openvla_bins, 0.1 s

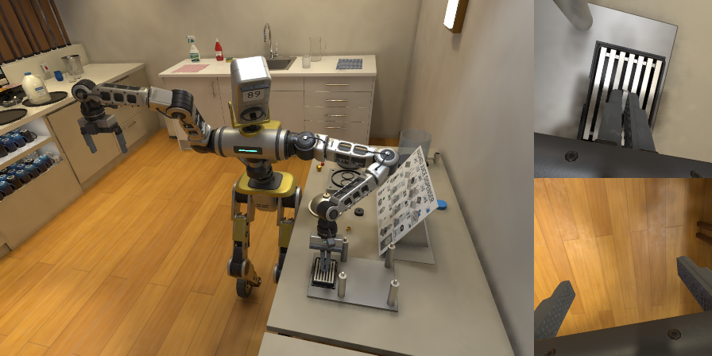R -556 -101 1104, 8 83 55, 98 2 -17, 110. L 205 314 1112, -1 97 24, -97 -7 25, 5. Base. Camera 941, -8 -83 -55

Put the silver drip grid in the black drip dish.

128 128 128 128 128 128 255 128 128 128 128 128 128 0 128 128 128
